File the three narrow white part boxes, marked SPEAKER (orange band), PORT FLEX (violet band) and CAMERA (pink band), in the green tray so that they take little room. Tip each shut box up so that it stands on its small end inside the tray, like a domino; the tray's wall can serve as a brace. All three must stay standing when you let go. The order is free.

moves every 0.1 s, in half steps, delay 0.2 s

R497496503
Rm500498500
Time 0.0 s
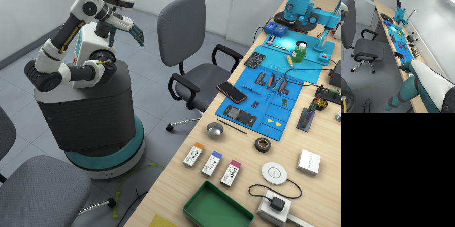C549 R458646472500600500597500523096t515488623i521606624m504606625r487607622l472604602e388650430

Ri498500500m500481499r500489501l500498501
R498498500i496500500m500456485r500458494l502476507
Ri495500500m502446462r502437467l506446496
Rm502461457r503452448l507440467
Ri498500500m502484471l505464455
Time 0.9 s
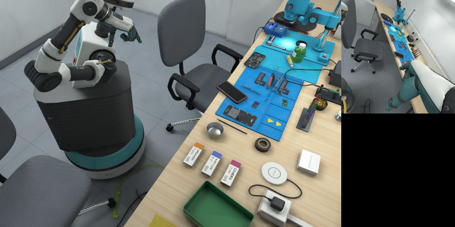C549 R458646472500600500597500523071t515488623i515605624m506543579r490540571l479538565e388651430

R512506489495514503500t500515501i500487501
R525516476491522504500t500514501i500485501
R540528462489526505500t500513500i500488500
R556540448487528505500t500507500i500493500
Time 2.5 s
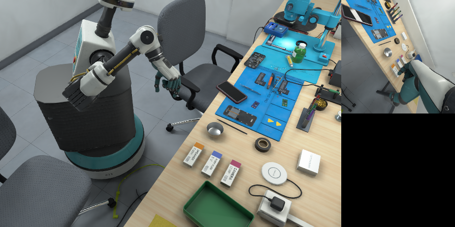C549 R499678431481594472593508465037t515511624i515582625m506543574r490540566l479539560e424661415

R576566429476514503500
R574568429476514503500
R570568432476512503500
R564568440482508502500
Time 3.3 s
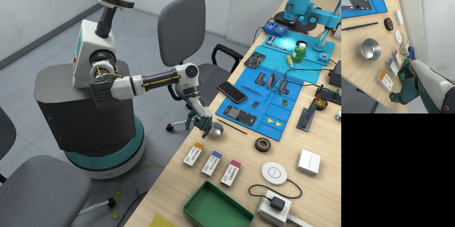C549 R527705404469582452585501447037t515511624i515582625m506543574r490540566l479539560e444659419

R505518495
R501508498
R498500500
hold
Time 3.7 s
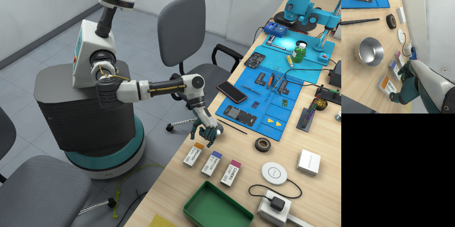C549 R531713400469582452585500447037t515511624i515582625m506543574r490540566l479539560e448662419

hold
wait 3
R496494501
R494492501
hold
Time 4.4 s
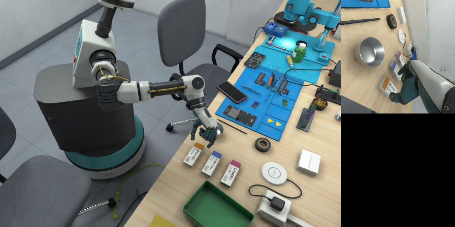C549 R532713400470582451585500447037t515511624i515582625m506543574r490540566l479539560e448662419

hold
hold
R492510502495500503500
R488522503491502504500
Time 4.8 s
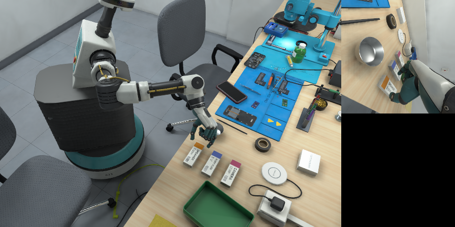C549 R531713400470582451585500447037t515511624i515582625m506543574r490540566l479539560e447662419

R486534501489502507500
R488536501489500507500
R492532500
R494526501
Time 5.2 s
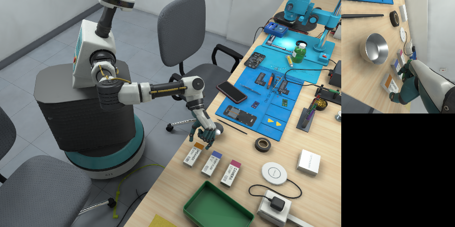C549 R530717400467579448584500447037t515511624i515582625m506543574r490540566l479539560e448664418

R496516501
R496510501
hold
R496500501
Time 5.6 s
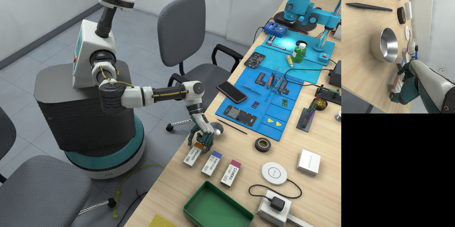C549 R529723400466577446585500447037t515511624i515582625m506543574r490540566l479539560e449667417

hold
hold
hold
hold
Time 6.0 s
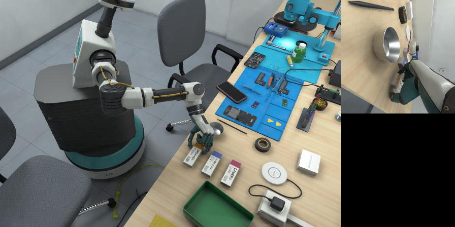C549 R529724400466577446585500447037t515511624i515582625m506543574r490540566l479539560e449668417

R496498501
hold
R496500501
R498500500
R496496501t501500500
hold
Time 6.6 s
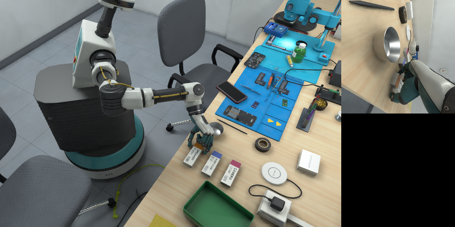C549 R529724400466577446585500447037t514511624i515582625m506543574r490540566l479539560e449668417

R496496501
hold
hold
hold
Rt501502501i500499500
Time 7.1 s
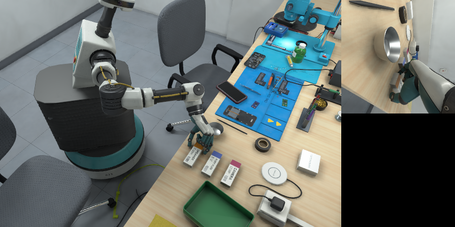C549 R529724400466577446585500447037t515511624i515582625m506543574r490540566l479539560e449668417

R498494500t501505500i500495500
R498492500
Rt500504500i500495500
Rt500504500i500495500
R496494501i500495500
Rt500504500i500495500
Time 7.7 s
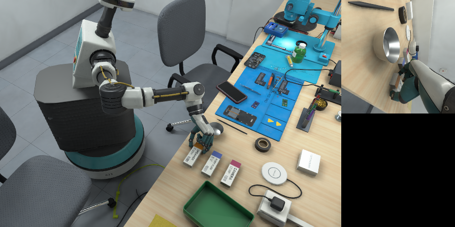C549 R529724400466577446585500447030t515516624i515577625m506543574r490540566l479539560e450667417

Rt500504500i500495500
Rt500504500i500495500
Rt500501500i500498500
Rt500504499i500496499r500500499
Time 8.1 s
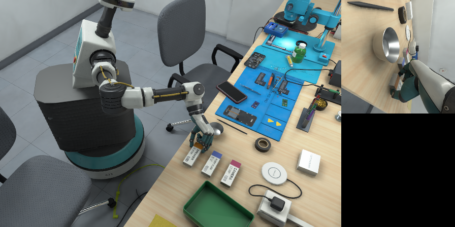C549 R529724400466577446585500447023t515520624i515572625m506543574r490540566l479539560e450667417

Rt500508498i501492498m500500497r500500497l500500498
Rt501512498i502489498
Rt501511498m500500497r500500497l501500497
Rt501511498i501489497m500500497r500500497
Ri501488497m500500497r500500497l501501498
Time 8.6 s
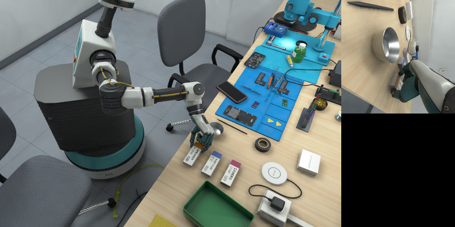C549 R529724400466577446585500447020t515522624i516570625m506543571r490540564l479539558e450667417

Rm500500497r500500497l500500498
hold
Ri501489498m500500497r500500497l500500498
hold
Rm500500497r500501498l500501498
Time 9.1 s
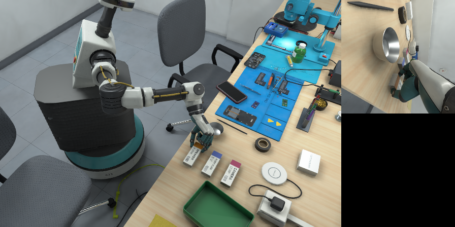C549 R529724400466577446585500447020t515522624i516569625m506543567r491540560l479539554e450667417

hold
R496484501
R496466499m500501499r499501499l500501499
R497442488501506496500
R498426476505518487500
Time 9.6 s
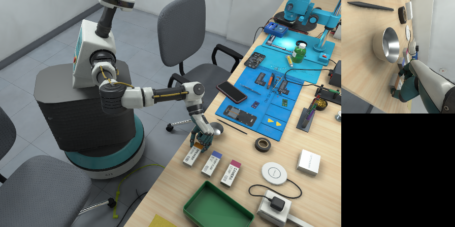C549 R529723400466577446585500447020t515522624i515569625m506543564r491541557l479541552e449667417

R501418461509532475500m500501500r500502499
R503420450513542466500
R502426440513548460500
R502434436510550457500
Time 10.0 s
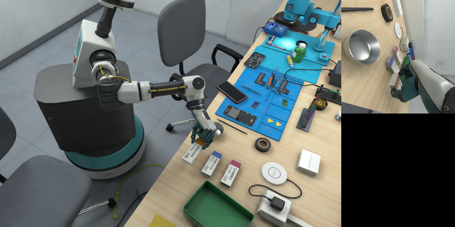C549 R530711396467581452578495438020t515522624i515569625m506545563r490542556l478541551e448661419

R502444436508550455500
R502450436506550454500
R501456434505550452500
R502460436503548452500
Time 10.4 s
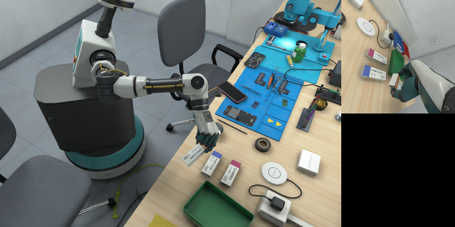C549 R531699384478592468550483415021t515522624i515569625m506545563r490543556l478541551e448656422

R502466438503548452500
R502470438501548451500
R502474438499546451500
R502478440498544449500
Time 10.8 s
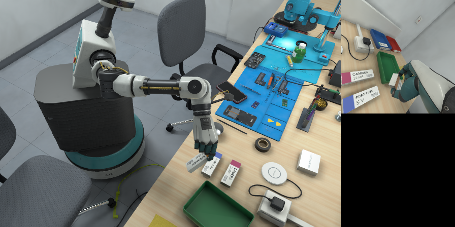C549 R533692371500597476513476404021t515522624i515569625m506545563r490543556l478541551e451655424

R503484444496544449500
R503488444496542448500
R506492445494542448500
R506498447494540448500
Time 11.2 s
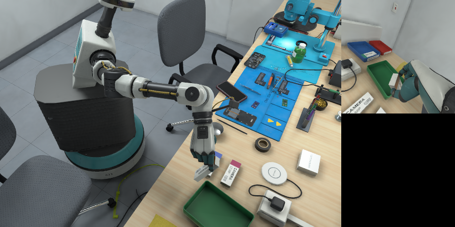C549 R535688359525593472475479406021t515522624i515569625m506545563r490543556l478541551e454656425

R508504453493536450500
R509508459492530455500
R507510470494524464500
R506510480494516475500
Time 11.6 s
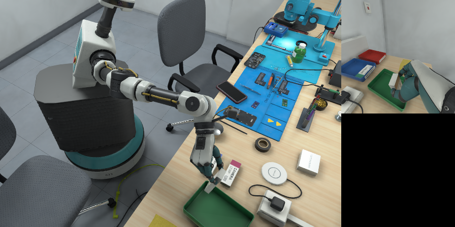C549 R539688348546579460445490417021t515522624i515569625m506545563r490543556l478541551e459659426

R504508489496510484500
R501506494
R500502498
hold
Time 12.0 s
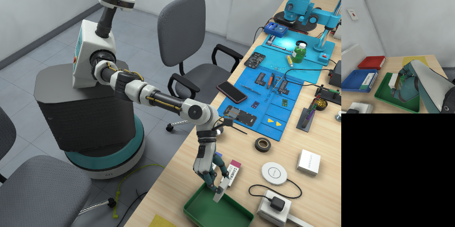C549 R541690342555568451434499425021t515522624i515569625m506545563r490543556l478541551e463662426

hold
hold
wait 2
R494498508
hold
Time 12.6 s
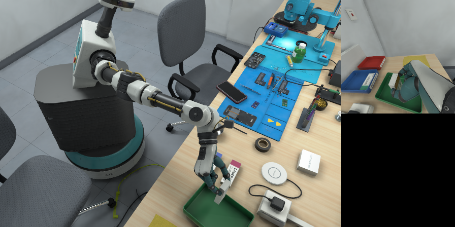C549 R542691341555568451433499425021t515522624i515569625m506545563r490543556l478541551e464662427

hold
hold
R497504503
R500514500
R502526500501500498500
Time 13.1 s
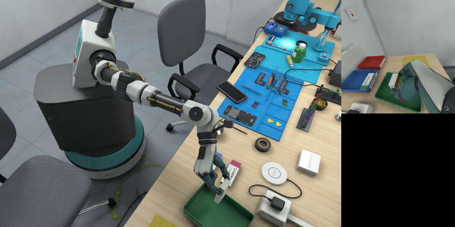C549 R541691342555568451434499425021t515522624i515569625m506545563r490543556l478541551e463662426

R504532499
R502534501
R500532502
R497524503
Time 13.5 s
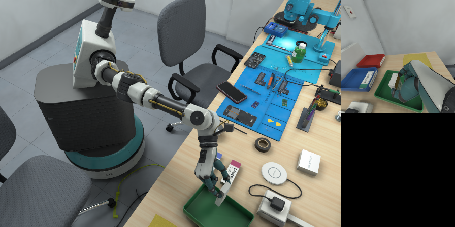C549 R543696341555567451433500425021t515522624i515569625m506545563r490543556l478541551e465664426

R495518503
R495512503
R495508503
R495504503
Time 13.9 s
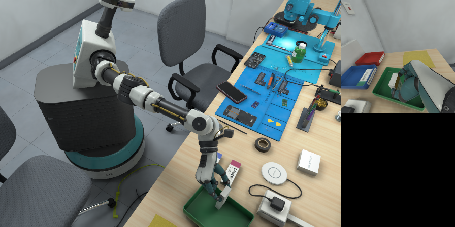C549 R543702341555567451433500425021t515522624i515569625m506545563r490543556l478541551e465666426

hold
R495498505
hold
hold
hold
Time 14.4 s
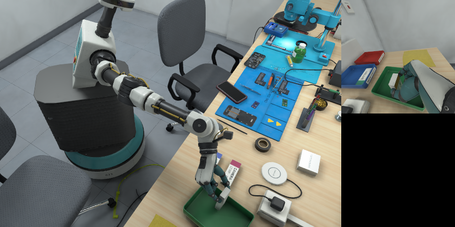C549 R543704341555567451434500425021t515522624i515569625m506545563r490543556l478541551e465667425

Rt500505499i500494499
Rt499500500i500499500
Rt500498500i500502500
Rt500496500i500504500
Rt500490500i500512500m500499503r500499502l500499502
Ri500512500m500499507r500497503l500499504
Rt500495500i500507500m500498507r500499505l500499503
Rm500500506r500499503l501498503
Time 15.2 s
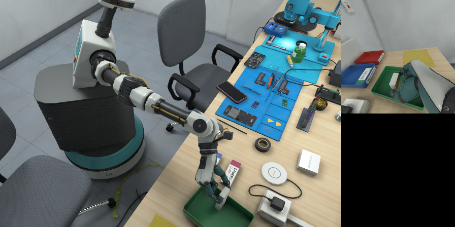C549 R543704341555567451434500425029t515516624i515576626m506545564r490543556l478541552e465667425

Rm500500504r500500502l501498503
Rm500500503r500500502l501499503
Rr500500502
Rm500500501r500500502l500500502
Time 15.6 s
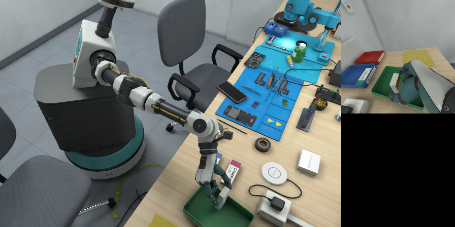C549 R543704341555567451433500425037t515511624i515583626m506544572r490541561l479539556e465667425

Rr500500502
Rr500500502
Rr500500502l500501501
R493494504
R490484509
R483470516500498500500
R478456530501494506500
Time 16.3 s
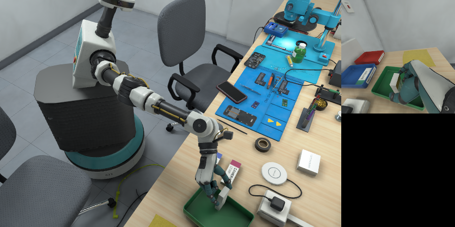C549 R543704341555567451434500425037t515511624i515583626m506543574r490541566l478539560e465667425

R477452540501490512500
R481456550500480525500
R488464554500470537500
R494474553500462545500
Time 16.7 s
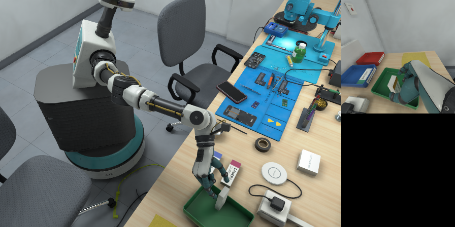C549 R540697345555570453436498423037t515511624i515583626m506543574r490541566l478539560e458663423

R498482552499462548500
R501490549498460546500
R503496549498460546500
R505500548498460546500
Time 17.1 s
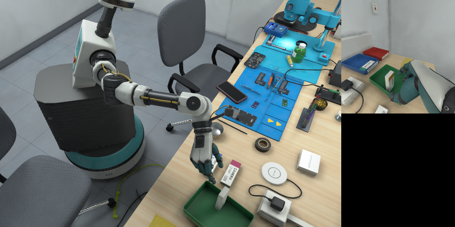C549 R539693356543583464458483411037t515511624i515583626m506543574r490541566l478539560e452660422

R507504548496460546500
R509508547494460546500
R510512545494458546500
R510514545494458546500
